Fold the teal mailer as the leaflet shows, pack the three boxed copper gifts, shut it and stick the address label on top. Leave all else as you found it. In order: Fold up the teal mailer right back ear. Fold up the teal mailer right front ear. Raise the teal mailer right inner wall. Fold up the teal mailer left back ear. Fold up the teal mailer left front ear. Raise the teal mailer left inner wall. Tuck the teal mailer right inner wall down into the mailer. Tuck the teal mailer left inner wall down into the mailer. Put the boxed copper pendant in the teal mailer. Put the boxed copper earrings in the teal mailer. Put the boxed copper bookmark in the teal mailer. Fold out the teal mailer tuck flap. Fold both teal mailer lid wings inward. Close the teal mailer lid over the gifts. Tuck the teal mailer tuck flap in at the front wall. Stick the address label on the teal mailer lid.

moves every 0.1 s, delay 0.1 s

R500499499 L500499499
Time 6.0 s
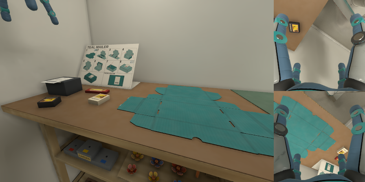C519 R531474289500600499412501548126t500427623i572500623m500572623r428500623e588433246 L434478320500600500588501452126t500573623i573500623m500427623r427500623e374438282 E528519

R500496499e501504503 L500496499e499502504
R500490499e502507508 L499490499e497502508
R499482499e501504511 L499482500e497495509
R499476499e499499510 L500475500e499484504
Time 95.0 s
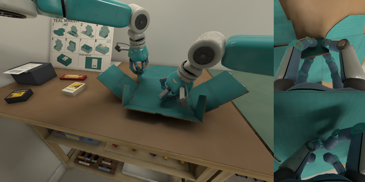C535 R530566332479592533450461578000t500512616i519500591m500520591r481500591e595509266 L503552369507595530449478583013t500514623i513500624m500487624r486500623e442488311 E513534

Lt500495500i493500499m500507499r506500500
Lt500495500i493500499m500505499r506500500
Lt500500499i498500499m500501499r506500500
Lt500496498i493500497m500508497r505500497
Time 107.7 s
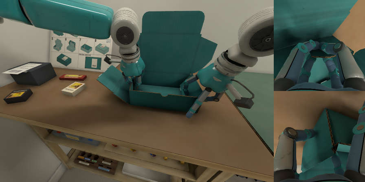C535 R550557320487594531416473547029t500482620i590500614m500525622r408500612e614496260 L499555346511592538448473581001t500507622i507500623m500493623r493500622e424490311 E513534

Rt500505498i501500499m500487495r501500501
R500499497499500499500t500506498m500487495r504500503
Rt500505498i501500499m500486494r505500504
R501499499t500505498m500486494r503500502
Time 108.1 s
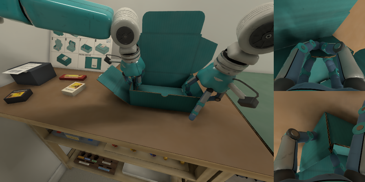C535 R550556319489595529415476546019t500487619i588500615m500519621r411500615e614495261 L499555346511592538448473581001t500507622i507500623m500493623r493500622e424490311 E513534

Rt500505498m500485494r502500501
R500499499t500506498i502500499m500484493 L500499499500500500500
Rt500507497m500483492r503500502
Rt500509496m500482491r504500502
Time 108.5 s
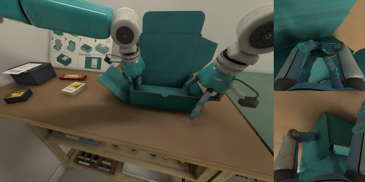C535 R550556319489595529415476546016t500488619i588500615m500517621r413500616e614495261 L499555346511592538449473581001t500507622i507500623m500493623r493500622e424490311 E513534

Rt500510495m500481490r504500502
Rt500511494i499500500m500480489r503500502
Rt500512494i498500501m500479488r502500501
Rt500513493i497500502m500478487r503500502
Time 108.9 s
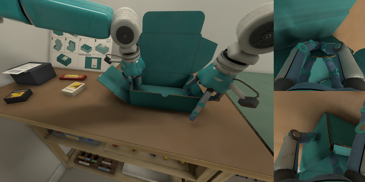C535 R550557319489595529415476546014t500490619i587500615m500516621r418500618e614495261 L499555346511592537448473581001t500507622i507500623m500493623r493500622e424490311 E513534

R499498499500499499500i494500504m500477486
R498497497t500514492m500475485
R498496497500499499500t500515491m500474483r502500501
Rt500512493i497500502m500478487r503500502
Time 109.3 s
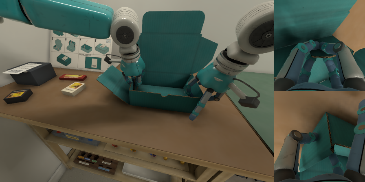C535 R549556318490595529414478545012t500491619i583500619m500516621r420500620e613495261 L499555346511592537448473581001t500507622i507500623m500493623r493500622e424490311 E513534

Rt500506497i497500502m500486493r504500502
Rt500505497m500487493
Rt500505497i499500500
Rt500507497m500485493r502500501
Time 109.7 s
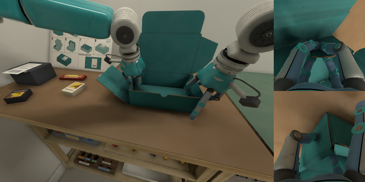C535 R549556318491595528414478545014t500489620i580500620m500516622r424500622e613495261 L499555346511592537448473581001t500507622i507500623m500493623r493500622e424490311 E513534

hold
Ri498500501r501500500
Rt500508496i496500502m500485492
hold
hold
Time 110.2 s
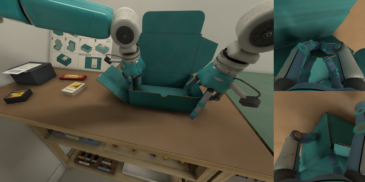C535 R549556318491595528414478545014t500490621i577500622m500516622r425500622e613495261 L499555346511592538448473581001t500507622i507500623m500493623r493500622e424490311 E513534

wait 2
R500498498
R499497497
hold
R500498499
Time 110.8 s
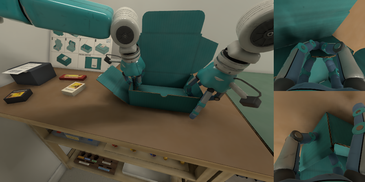C535 R549556317491595529414478545014t500490621i576500622m500516622r425500622e613495261 L499555346511592537448473581001t500507622i507500623m500493623r493500622e424490311 E513534

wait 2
R500499499 Lt500484490i475500482m500525482r523500483
R500500499 L499499500t500496498i493500497m500507497r506500497
R500502499i499500500m500486493 Lt500501500i501500500m500499500r499500500
R500502499t500507497m500487494 L500498499t500502500i502500500m500498500r498500500
R500502499t500506497 L500498498t500503499i503500499m500497499r497500499
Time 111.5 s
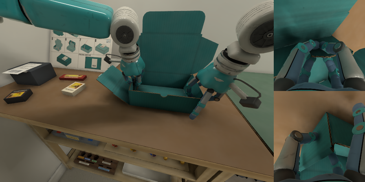C535 R549556317491595529414478545013t500490621i575500622m500516622r425500622e613495261 L499555346511592538448473581004t500509622i509500624m500491624r491500622e424490311 E513534

R500503499t500508496m500485492 L500496498t500503499i503500499m500497499r497500499
R500503499t500510494m500482490 L499492497r497500500
Rt500511494m500479488 L499485496t500502500i502500500m500498500
Rt500512493m500477487 L498473494t500501500i502500500m500498500r500500501
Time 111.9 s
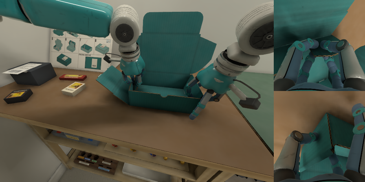C535 R549557318490595529414478545012t500491620i575500622m500516622r425500622e613495261 L499553345511592537448473581010t500512621i512500623m500488623r488500622e423488312 E513534

Rt500513492m500475485 L500464491500500498500t500500501i502500500m500498500r500500501
Rt500514491m500475484 L515464487497501489500t500500501i502500500r499500500
L531469485494501479500t500501501r499500500
L542475485492502475500
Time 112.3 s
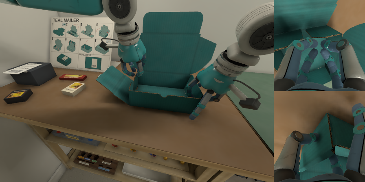C535 R549557318491595529414478545010t500492619i575500622m500515622r425500622e613495261 L505537340526591533446485583013t500513623i514500623m500486623r487500622e420484312 E513534

Rt500513492 L549480487490503475500
L555492492488506479500r499500500
L559503496487508482500r499500501
L560508498486509484500
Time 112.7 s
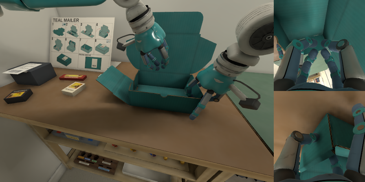C535 R550557318491595529414478545010t500492619i575500622m500515622r425500622e614495261 L526533336553583517451513586014t500514623i514500623m500486623r487500622e430491311 E513534

L557510498487508487500
L546513497492506491500
L532514496497503495500
L515509497
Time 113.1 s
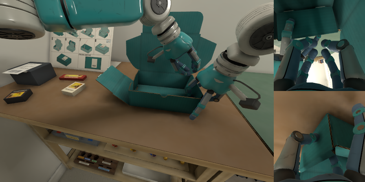C535 R549557317490595529414478545009t500492619i575500622m500515622r425500622e613495261 L549538334567574498464535587014t500514623i514500623m500486623r486500623e447498307 E513534

hold
L499499499500500500500
hold
L500499499t500497500i496500500m500504500r505500500
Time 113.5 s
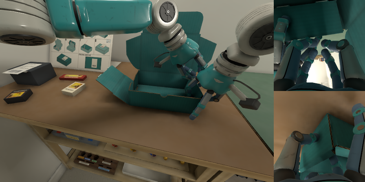C535 R549557318491595529414478545009t500492619i575500622m500515622r425500622e613495261 L551540334568573498465535587014t500514623i514500623m500486623r486500623e449499306 E513534

L502502498t500496500i495500500
L504504497500501500500t500496500i495500500m500504500r506500499
L504504497t500496500i495500500m500505500r506500499
L502504498t500496500i495500500m500505500r506500500
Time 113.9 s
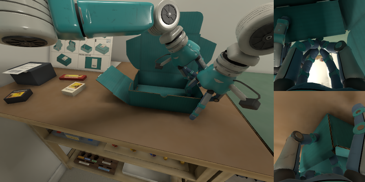C535 R549557318491595529414478545009t500492619i575500622m500515622r425500622e613495261 L553541333568573497466535587006t500509623i510500623m500490623r491500623e450500305 E513534

L500504499t500496500i495500500m500505500r505500500
L500504499t500495500i494500500m500506500r505500500
Lt500498499i496500498m500504498r504500498
Lt500494497i492500496m500509495r509500495
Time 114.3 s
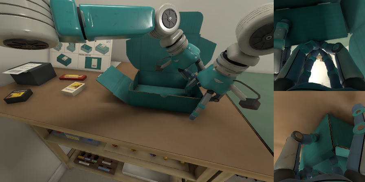C535 R550557318491595529414478545009t500492619i575500622m500514622r425500622e613495261 L553543333568573497465535587002t500508624i506500624m500492625r493500625e451500305 E513534

L500501500i492500496m500509495r510500495
Li492500496
Lt500494497
L500503500
L499505500
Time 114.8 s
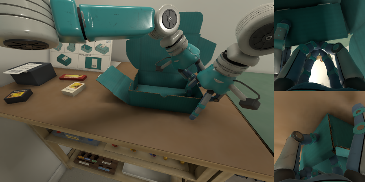C535 R550557318491595529414478545009t500492619i575500622m500514621r425500622e613495261 L553543333568573497466535587002t500508624i505500624m500492624r494500625e451501305 E513534

L499507500
L499508500t500485491i481500487m500521486r522500485
L499509500t500477483i469500474m500533473r533500472
L499509500t500473479i465500467m500538465r538500464
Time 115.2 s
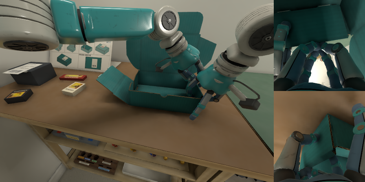C535 R550557318491595529414478545006t500493619i575500622m500513621r425500622e614495261 L553544333569573497466535587000t500506623i504500623m500493624r495500624e451501305 E513534

L499509500i466500468m500537466r537500465
L499509500
hold
hold
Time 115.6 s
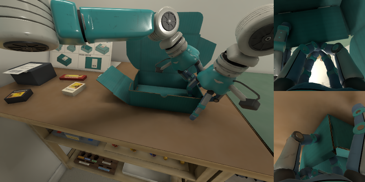C535 R550557318491595529414478545006t500494619i575500622m500512621r425500622e614495261 L553544333569573498466535587000t500506623i503500622m500494624r495500624e451501305 E513534

L499510500
L499509500
L499506500
L499505500
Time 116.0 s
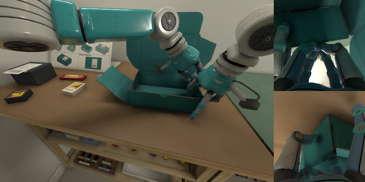C535 R550557318491595529414478545005t500494619i575500622m500512621r425500622e613495261 L553544333569573497466535587000t500506623i503500622m500494624r495500624e451501305 E513534

Rt500510494 L499504500
L499503500
hold
L500502500
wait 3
L499504500
L499506500
L499509500
L499512500
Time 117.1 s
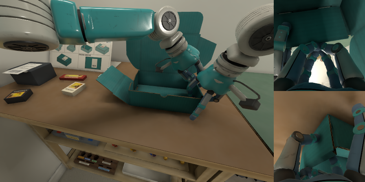C535 R550557318491595529414478545005t500493619i575500622m500512621r425500622e614495261 L553544333569573497466535587000t500506623i503500622m500494624r495500624e451501305 E513534

L499515500
L498517501
L498519501i467500469
L498520501499500502500
